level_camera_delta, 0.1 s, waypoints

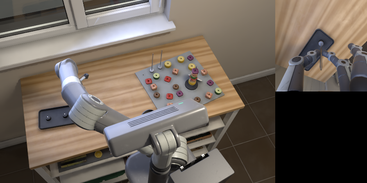R -322 1285 768, 0 100 0, 71 0 -70, 2, tips 0 -14 175, 30 94 176, 0 11 178, -30 95 177. Base. Camera 2266, 0 84 54, 100 0 0

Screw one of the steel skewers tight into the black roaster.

R501500500500512500508t500495500i500500500m500504500r500500500 B500500500
